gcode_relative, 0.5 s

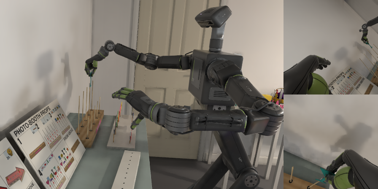R 688 -352 1082, 3 11 -99, 99 -15 2, 0, tips 15 39 124, 24 50 126, 7 53 125, -10 43 56, -22 41 51. L 446 423 1107, 55 -56 -62, -43 44 -79, 96, tips 15 12 123, 21 -106 124, 4 -106 125, -13 -107 122, -28 -104 102. Base. Camera 452 1234 1371, -6 -97 -24, -100 5 8

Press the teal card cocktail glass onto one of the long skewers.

T1 G91 G1 X0.0 Y0.0 Z0.0 A0.0 B0.0 C0.0 S20.8
T1 M100 (thumb) -1.4 -17.8 2.4
T1 M100 (index) 1.0 19.2 2.1
T1 M100 (middle) 0.2 14.6 1.4
T1 M100 (ring) 0.1 -4.3 3.3
T1 M100 (little) 0.6 -3.0 3.0
